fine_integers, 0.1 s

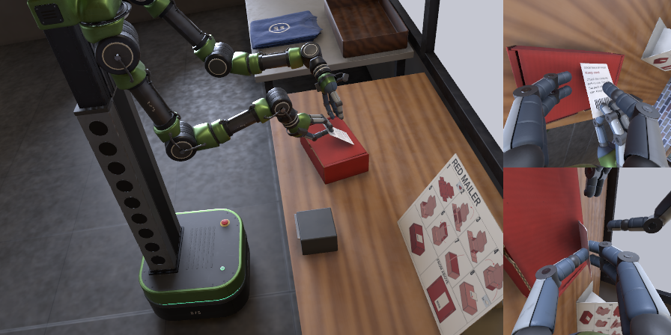R 651 -80 151, 84 24 -49, 47 13 87, 0, tips 0 -5 144, 12 7 147, -12 7 146. L 695 -7 157, 23 -46 -86, 24 -83 50, 45, tips 0 32 145, 12 -31 147, -12 -30 146. Base. Camera 544 -1429 1235, -10 74 -67, 99 0 -15
65094,-7957,15063,13776,18257,10672,0,0,-487,14403,1152,714,14651,-1152,721,14566,69550,-669,15713,25952,3945,2177,4500,0,3170,14511,1152,-3056,14678,-1151,-3025,14636,0,0,0

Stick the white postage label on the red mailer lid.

64207,-8193,13447,13994,18600,10282,0,0,463,13973,1151,-642,13992,-1151,-536,13905,70062,-3104,14923,25956,3941,2179,4509,0,3109,14486,1151,-3004,14711,-1151,-3000,14644,-12,0,-3
